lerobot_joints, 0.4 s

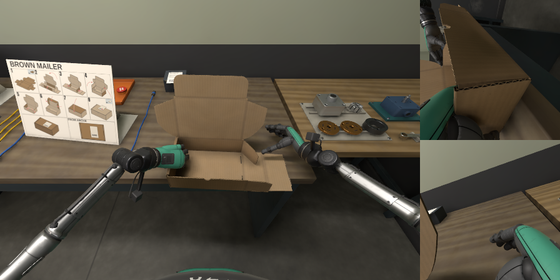R joints 17 52 -38 89 104 -7 10, 551 -217 58, 33 78 -53, 94 -31 14, 96, tips 15 -13 123, 21 104 125, 4 106 125, -13 107 122, -28 104 102. L joints 9 33 -27 106 45 -47 -79, 486 123 20, 68 9 -72, -2 99 10, 5, tips 14 -37 123, 20 -57 124, 4 -57 125, -13 -57 121, -27 -57 109. Torso joints 355. Base. Head 0 46. Camera 90 -1 552, 68 0 -74, 0 -100 0
{"right_j1.pos": 17.3, "right_j2.pos": 52.3, "right_j3.pos": -38.0, "right_j4.pos": 89.0, "right_j5.pos": 104.1, "right_j6.pos": -6.9, "right_j7.pos": 9.6, "right_grip.pos": 100, "right_thumb_x.pos": 14.8, "right_thumb_y.pos": -12.6, "right_thumb_z.pos": 122.8, "right_index_x.pos": 21.0, "right_index_y.pos": 103.6, "right_index_z.pos": 124.9, "right_middle_x.pos": 4.0, "right_middle_y.pos": 106.0, "right_middle_z.pos": 125.3, "right_ring_x.pos": -12.5, "right_ring_y.pos": 106.7, "right_ring_z.pos": 121.6, "right_little_x.pos": -28.1, "right_little_y.pos": 104.4, "right_little_z.pos": 102.2, "left_j1.pos": 8.8, "left_j2.pos": 33.0, "left_j3.pos": -27.2, "left_j4.pos": 106.4, "left_j5.pos": 45.4, "left_j6.pos": -47.2, "left_j7.pos": -79.0, "left_grip.pos": 5, "left_thumb_x.pos": 13.8, "left_thumb_y.pos": -37.4, "left_thumb_z.pos": 123.1, "left_index_x.pos": 20.3, "left_index_y.pos": -56.9, "left_index_z.pos": 123.7, "left_middle_x.pos": 3.7, "left_middle_y.pos": -57.3, "left_middle_z.pos": 124.5, "left_ring_x.pos": -12.8, "left_ring_y.pos": -57.0, "left_ring_z.pos": 120.9, "left_little_x.pos": -27.3, "left_little_y.pos": -57.3, "left_little_z.pos": 109.4, "t1.pos": 355.1, "forward.pos": 0.0, "left.pos": 0.0, "turn_left.pos": 0.0, "pan.pos": -0.1, "tilt.pos": 45.8}

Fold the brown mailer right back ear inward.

{"right_j1.pos": 38.6, "right_j2.pos": 58.5, "right_j3.pos": -72.7, "right_j4.pos": 95.6, "right_j5.pos": 122.7, "right_j6.pos": 12.3, "right_j7.pos": 6.3, "right_grip.pos": 100, "right_thumb_x.pos": 14.3, "right_thumb_y.pos": -13.4, "right_thumb_z.pos": 122.4, "right_index_x.pos": 21.1, "right_index_y.pos": 105.0, "right_index_z.pos": 124.9, "right_middle_x.pos": 4.0, "right_middle_y.pos": 106.1, "right_middle_z.pos": 125.3, "right_ring_x.pos": -12.6, "right_ring_y.pos": 106.7, "right_ring_z.pos": 121.6, "right_little_x.pos": -28.2, "right_little_y.pos": 104.3, "right_little_z.pos": 102.2, "left_j1.pos": 7.9, "left_j2.pos": 32.6, "left_j3.pos": -28.0, "left_j4.pos": 103.6, "left_j5.pos": 45.6, "left_j6.pos": -43.4, "left_j7.pos": -82.0, "left_grip.pos": 0, "left_thumb_x.pos": 17.5, "left_thumb_y.pos": -53.6, "left_thumb_z.pos": 117.2, "left_index_x.pos": 20.9, "left_index_y.pos": -52.1, "left_index_z.pos": 122.2, "left_middle_x.pos": 4.0, "left_middle_y.pos": -54.0, "left_middle_z.pos": 123.3, "left_ring_x.pos": -11.8, "left_ring_y.pos": -54.9, "left_ring_z.pos": 120.1, "left_little_x.pos": -27.3, "left_little_y.pos": -57.7, "left_little_z.pos": 109.4, "t1.pos": 354.3, "forward.pos": 0.1, "left.pos": 0.0, "turn_left.pos": 0.0, "pan.pos": -0.1, "tilt.pos": 45.8}
